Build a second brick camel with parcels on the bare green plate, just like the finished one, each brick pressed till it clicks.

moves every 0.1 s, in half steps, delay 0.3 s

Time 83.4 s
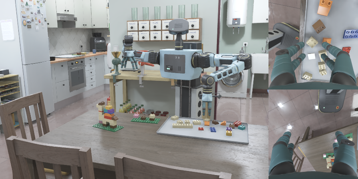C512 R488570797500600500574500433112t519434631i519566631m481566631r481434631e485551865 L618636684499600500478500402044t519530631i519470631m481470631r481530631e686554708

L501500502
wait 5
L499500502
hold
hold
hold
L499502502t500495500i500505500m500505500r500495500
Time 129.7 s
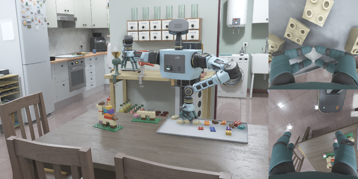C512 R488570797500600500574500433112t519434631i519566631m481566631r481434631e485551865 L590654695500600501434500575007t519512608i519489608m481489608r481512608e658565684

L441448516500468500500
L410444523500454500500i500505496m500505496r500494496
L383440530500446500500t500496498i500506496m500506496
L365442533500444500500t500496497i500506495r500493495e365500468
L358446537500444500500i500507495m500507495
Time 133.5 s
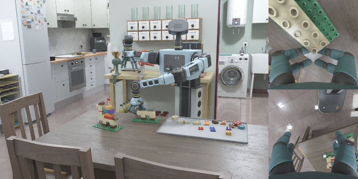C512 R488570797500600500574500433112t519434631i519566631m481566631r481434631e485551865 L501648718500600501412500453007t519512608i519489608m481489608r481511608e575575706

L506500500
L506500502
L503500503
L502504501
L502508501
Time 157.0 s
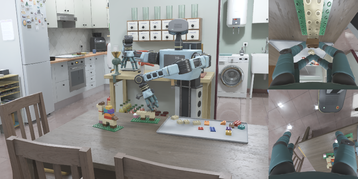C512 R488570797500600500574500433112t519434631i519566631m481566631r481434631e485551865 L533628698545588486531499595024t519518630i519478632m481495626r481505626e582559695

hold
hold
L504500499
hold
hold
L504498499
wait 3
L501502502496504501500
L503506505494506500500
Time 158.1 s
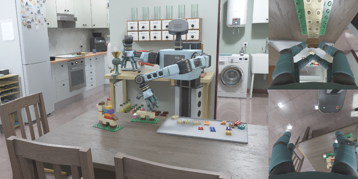C512 R488570797500600500574500433112t519434631i519566631m481566631r481434631e485551865 L533628698545588486531499595024t519518630i519478632m481495626r481505626e582559695

L503506505
L503504503498504499500
L504502499
L504502499
L504500501
L503500503
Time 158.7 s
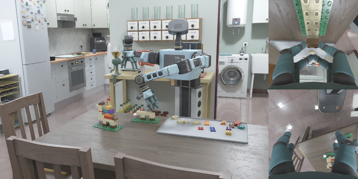C512 R488570797500600500574500433112t519434631i519566631m481566631r481434631e485551865 L533629698545588482534502594024t519518630i519478632m481495626r481505626e581559695

L501500502
L500500500
L501500498
L501500496t500471486i500547467
L502500499
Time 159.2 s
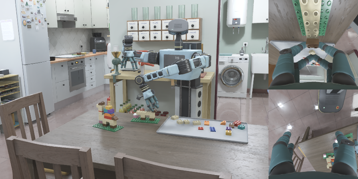C512 R488570797500600500574500433112t519434631i519566631m481566631r481434631e485551865 L533630698545588482534502594024t519518630i519478632m481495626r481505626e581559695

L504500501
L504504501
L504508501
L504512501
L504516501
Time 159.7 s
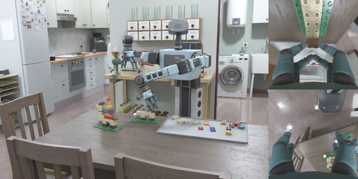C512 R488570797500600500574500433112t519434631i519566631m481566631r481434631e485551865 L533630698545588482534502594024t519519630i519478631m481495626r481505626e581559695

L504518499
L504520499t500469483i500546470
hold
L506516500
L505502497
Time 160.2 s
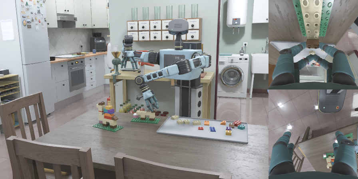C512 R488570798500600500574500433112t519434631i519566631m481566631r481434631e485551865 L533630698544588482534503594024t518519630i519478631m481495626r481505626e581560696

L505496497
L505494497
hold
hold
hold
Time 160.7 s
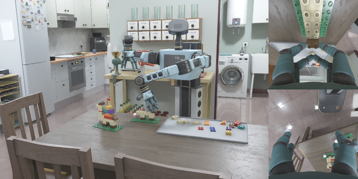C512 R488570797500600500574500433112t519434631i519566631m481566631r481434631e485551864 L533631698544588482534502594024t518519630i519478631m481495626r481505626e581560695

L503498503
hold
hold
Lt500482493i500529488m500516491r500484491
Lt500498499i500503499m500502499r500498499
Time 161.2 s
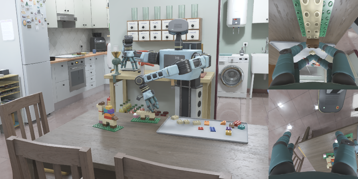C512 R488570797500600500574500433112t519434631i519566631m481566631r481434631e485551865 L533631698545588482534502594024t518518630i519478631m481495626r481505626e581560695

Lt500502500i500498500m500498500r500502500
Lt500504500i500496500m500496500r500504500
Lt500509500i500492499m500487502r500514502
Lt500512500i500490499m500482503r500518503
Lt500507501i500495500m500482504r500518504
Li500499500m500487503r500513503
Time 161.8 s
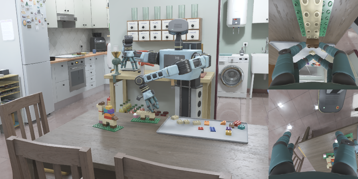C512 R488570797500600500574500433112t519434631i519566631m481566631r481434631e485551865 L533631698545588482534502594031t518522630i519474632m481492626r481508627e581560695

Li500502500m500492502
Lr500504501
Lr500503500
Li500501500
Lm500499500
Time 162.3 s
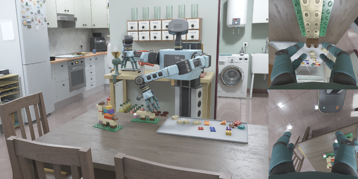C512 R488570797500600500574500433112t519434631i519566631m481566631r481434631e485551865 L533631698545588482534502594046t518530631i519469631m481472631r481528631e581560695

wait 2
L502488499
L502476501
L499462502499492502500
L496454505501484504500
L486456511503466511500
L475464520504450516500
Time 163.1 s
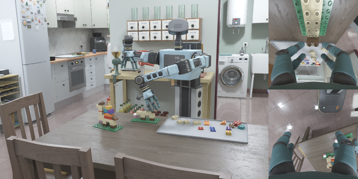C512 R488570797500600500574500433112t519434631i519566631m481566631r481434631e485551865 L533629698545588482534502594044t518530631i519470631m481470631r481530631e581559695

L465474525503440520500
L459482532502436521500
L456490535500434521500
L456496537498434520500
L456502537496434520500
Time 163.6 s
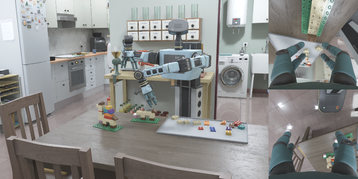C512 R488570797500600500574500433112t519434631i519566631m481566631r481434631e485551865 L528621702539592497504502600044t518530631i519470631m481470631r481530631e582556695

L454504536494436521500
L453510538492436521500
L453514538490436520500
L453520538488434519500
L455524539487434517500
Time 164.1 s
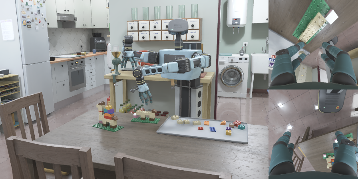C512 R488570797500600500574500433112t519434631i519566631m481566631r481434631e485551865 L519620709525596509460502592044t518530631i519470631m481470631r481530631e581557696

L458532538485434516500
L460538536483436514500
L469544528484442512500
L477546522487452509500
L486546513491468508500
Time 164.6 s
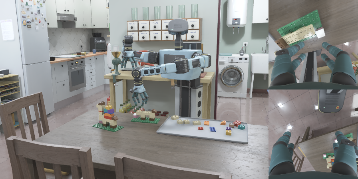C512 R488570797500600500574500433112t519434631i519566631m481566631r481434631e485551865 L507626719507600507419501558044t518530631i519470631m481470631r481530631e577559700

L494544507494480505500
L499534502
L502524501
hold
L502504501
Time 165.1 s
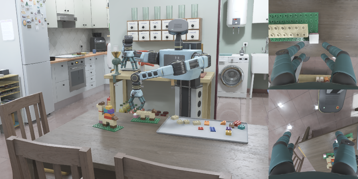C512 R488570797500600500574500433112t519434631i519566631m481566631r481434631e485551864 L502635722500600500406500534044t518530631i519470631m481470631r481530631e575562703

hold
hold
Lt501495500i500505500m500505500r500495500
hold
Lt500495500i500505500m500505500
Lt500494500i500505500m500505500r500495500
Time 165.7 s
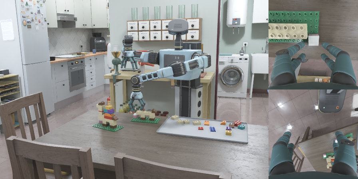C512 R488570797500600500574500433112t519434631i519566631m481566631r481434631e485551865 L502638722500600500405500532044t518530631i519470631m481470631r481530631e574564704

Lt500494500i500505500m500505500r500495500
Lt500494500i500505500m500505500
Lt500494500i500505500m500505500r500495500
Lt500494500i500505500m500505500r500496500
Lt500494500i500505500m500505500r500496500
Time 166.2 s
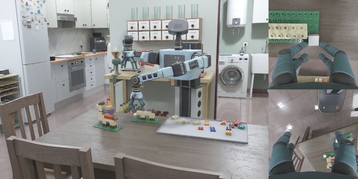C512 R488570797500600500574500433112t519434631i519566631m481566631r481434631e485551865 L502638722500600500405500532028t519521631i519477631m481478631r481523631e574564704

Lt500494500i500505500m500505500r500496500
Lt500494500i500505500m500505500r500496500
Lt500494500i500505500m500505500r500496500
Lt500494500i500505500m500505500r500496500
Lt500494500i500505500m500505500r500496500
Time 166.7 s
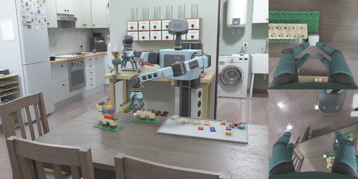C512 R488570797500600500574500433112t519434631i519566631m481566631r481434631e485551865 L502638722500600500405500532012t519512631i519484631m481485631r481517631e574564704

Li500505500m500505500r500496500
Li500505500m500505500r500496500
L504504499i500505500m500505500r500496500
L504514499i500505499r500498500
L504520499t500496498i500506497m500504498r500496498
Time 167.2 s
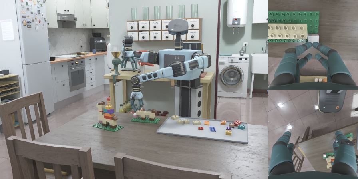C512 R488570797500600500574500433112t519434631i519566631m481566631r481434631e485551865 L502638722500600500405500532000t519505632i519490631m481491631r481512631e574564704

L502520501i500506497m500504498r500496498
L502518501i500506497
L502516501
L504516501t500492496i500513494m500510495r500490496
L504518501t500482489i500529482m500525483r500474485
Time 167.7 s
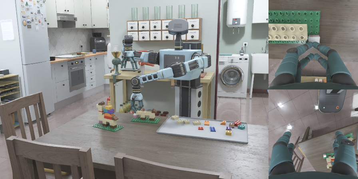C512 R488570797500600500574500433112t519434631i519566631m481566631r481434631e485551865 L502642722500600500405500532000t519504631i519492631m481495630r481509630e574566704

L504520501t500473480i500540468m500537469r500463471
L502518501t500473480i500540467m500537468r500463470
L502510501
L500498500
L500484500
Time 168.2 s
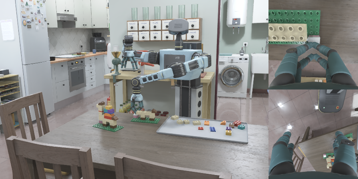C512 R489570798500600500574500433112t519434631i519566631m481566631r481434631e485551864 L502642722500600499405500532000t519503630i519493630m481497630r481507630e574566705

L502474501
L504470501
hold
L504490501
hold
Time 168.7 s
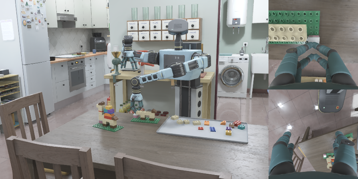C512 R488570797500600500574500433112t519434631i519566631m481566631r481434631e485551864 L502640722500600500405500532000t519502630i519493630m481497629r481507630e574565704

hold
hold
L506486500t500477484i500536472m500532473r500467474
L509472497t500488490i500525482m500521483r500478484
L523454492500502500500t500509499i500499497m500495497r500502497
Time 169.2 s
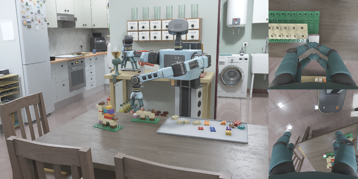C512 R488570797500600500574500433112t519434631i519566631m481566631r481434631e485551865 L502639722500600500405500532000t519502630i519493630m481497629r481507630e574564704

L543442488500506500500t500525501i500479501m500476501r500521501
L578436475500508500500t500525502i500475502m500474502r500523502
Re499500502 L613438463500510500500t500519502i500479503m500478503r500520503e593448417
L641448454501512498500t500507501m500489502
L652460451501512498500m500496501r500503501
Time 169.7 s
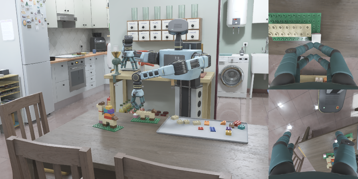C512 R488570797500600500574500433112t519434631i519566631m481566631r481434631e485551865 L505632721500600500406500533003t519511629i519492628m481492628r481510628e577560700

L658474451501512496500t500499500i500499500
L659482449501512496500m500501500
L659490449501510496500i500501500r500499500
L659496449501510498500t500499500
L661500450501510498500
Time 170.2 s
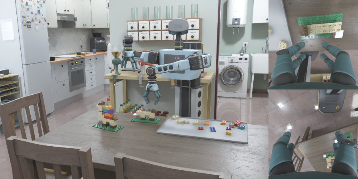C512 R488570797500600500574500433112t519434631i519566631m481566631r481434631e485551865 L536621710499600499409499542041t519529631i519471631m481471631r481529631e609550680

L661504450501510498500t500499500i500501500m500501500r500499500
L661506450501510496500
L659510449501510496500
L659512449501510496500
L658514451501510498500
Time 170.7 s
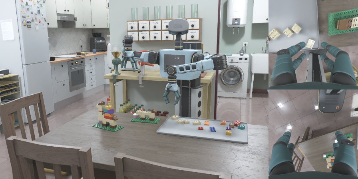C512 R488570797500600500574500433112t519434631i519566631m481566631r481434631e485551865 L566620700498600499412499548040t519528631i519472631m481472631r481528631e638551677

L658516451499510498500
L658520451499510498500e622528630
L658522451499510496500e602530635
L658522451501510496500
L658524453501512498500
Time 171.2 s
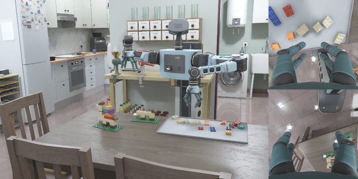C512 R488570797500600500574500433112t519434631i519566631m481566631r481434631e485551865 L602623687498600500416499555039t519528631i519472631m481472631r481528631e681558701

L658528451499512498500e543508609
L658530451499512498500e530502590
L654532452499512498500e519502570
L640532456499510498500e511504549
L619532464499510498500
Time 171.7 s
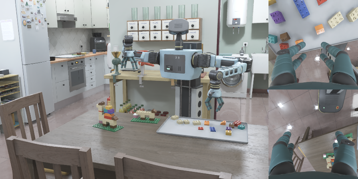C512 R488570797500600500574500433112t519434631i519566631m481566631r481434631e485551865 L632628677499600500420499560039t519528631i519472631m481472631r481527631e693561722

L587534474499508498500
L557534484499506498500
L532530491
L513522498
hold
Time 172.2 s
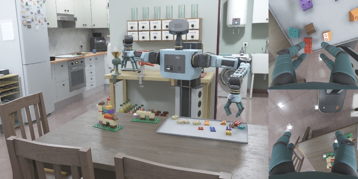C512 R489570797500600500574500433112t519434631i519566631m481566631r481434631e485551865 L660635667499600500425499567039t519527631i519472631m481472631r481527631e696562733

hold
hold
hold
L502500501
L502502501
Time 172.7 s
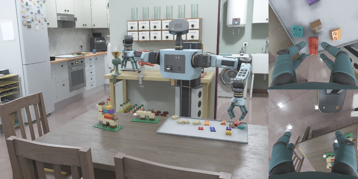C512 R488570797500600500574500433112t519434631i519566631m481566631r481434631e485551865 L663639667500600500426500567039t519527631i519472631m481472631r481527631e695561732

L500514500
L499528502500498500500
L499538502e497506489
L500542500e497510489
L500534500
L500524500
L499512502
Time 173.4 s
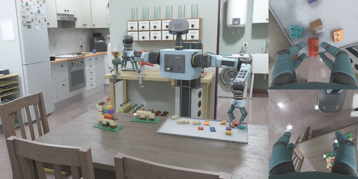C512 R488570797500600500574500433112t519434631i519566631m481566631r481434631e485551865 L663644667500600500426500567039t519527631i519472631m481472631r481527631e695562730

hold
hold
hold
hold
hold
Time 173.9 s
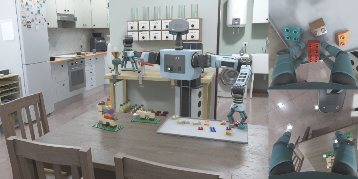C512 R488570797500600500574500433112t519434631i519566631m481566631r481434631e485551864 L663648667500600500425500567039t519527631i519472631m481472631r481527631e695563729

L498500501
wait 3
Lt500494500i500506500m500507500r500494500
Lt500488500i500512500m500513500r500488500
Lt500488500i500512500r500488500
Lt500494500i500509500m500509500r500491500
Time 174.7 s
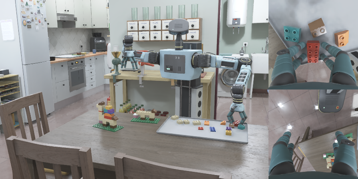C512 R488570797500600500574500433112t519434631i519566631m481566631r481434631e485551864 L662648667500600500425500567037t519527631i519473631m481473631r481527631e695563729

Lt500489496i500518493m500518493r500483493
Lt500478489i500535481m500535481r500467482
L502498501t500470482i500545469m500545468r500456469
L501488502t500470484i500544471m500544470r500457471
L497474503
L486458504500492500500t500472485
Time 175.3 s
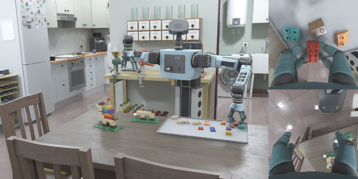C512 R488570797500600500574500433112t519434631i519566631m481566631r481434631e485551864 L662648667500600500425500567025t519520631i519479632m481479632r481521632e695563729

L468446509500480500500e502500509
L432438517500462500500e499502498
L396434526500448500500e495506482
L369440532500440500500e488504457
L358448535502440501500e481504436
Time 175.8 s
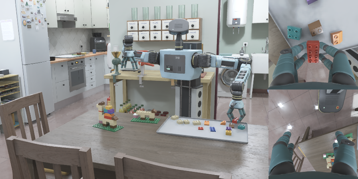C512 R488570797500600500574500433112t519434631i519566631m481566631r481434631e485551864 L659641667500600500421500561024t519520630i519479631m481480632r481520631e695562731

L354456536502442501500e473498417
L351462537501444502500e462494403
L349466537499444502500e446486388
L349470539499446502500
L349474539501446502500
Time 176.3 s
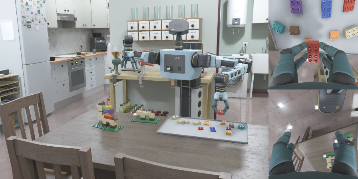C512 R488570797500600500574500433112t519434631i519566631m481566631r481434631e485551864 L631629674501600500403501523024t519520630i519479631m481480632r481520631e691562717

L349476539501448502500
L346478540501448502500
L346480540501448502500e355454399
L346482542501446502500e341454415
L346484540499446502500
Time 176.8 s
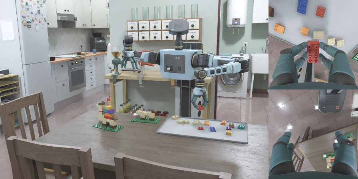C512 R488570797500600500574500433112t519434631i519566631m481566631r481434631e485551864 L602624681500600499401500487024t519520630i519479631m481480632r481520631e676557696

L346486540499446502500
L346488540501446502500
L344492539501444502500
L344496539501442504500
L344500539499440504500t500472487i500543471
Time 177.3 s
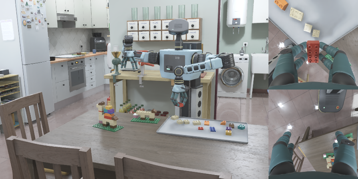C512 R488570797500600500574500433112t519434631i519566631m481566631r481434631e485551864 L566620691501600499416501446024t519520630i519479631m481480632r481520631e636548677

L348504541499438504500e352504533
L369510534499442504500e374504540
L396516528499448504500e399514539
L430520519499462504500e433514530
L457524512501474504500
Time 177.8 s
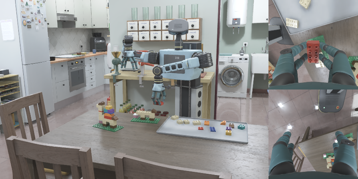C512 R488570797500600500574500433112t519434631i519566631m481566631r481434631e485551865 L533620699501600500446501416024t519520630i519479631m481480632r481520631e603548682

L478524504501486502500
L491518502
L498512499499498502500
hold
hold
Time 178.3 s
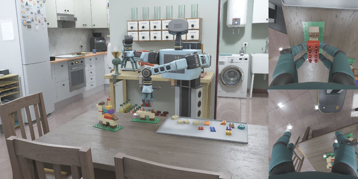C512 R488570797500600500574500433112t519434631i519566631m481566631r481434631e485551865 L521624703501600500467501406024t519520630i519479631m481480632r481520631e593551686

hold
hold
hold
L504498499
hold
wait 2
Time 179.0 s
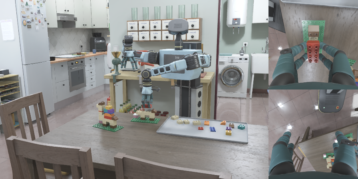C512 R488570797500600500574500433112t519434631i519566631m481566631r481434631e485551865 L520625702500600500468500405024t519520630i519479631m481480632r481520631e593551686

L505510497502500499500
L507522496
L507528496502502499500
L507526498
L506520500t500473487i500543470m500544469
L506514500
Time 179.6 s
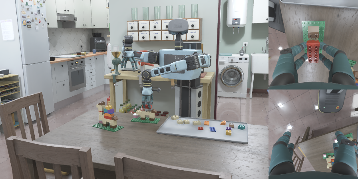C512 R488570797500600500574500433112t519434631i519566631m481566631r481434631e485551865 L521628702501600501468501405024t519520630i519479631m481480632r481520631e593553686

L506510500
L504508499
L504506499
L504508499
L504510501
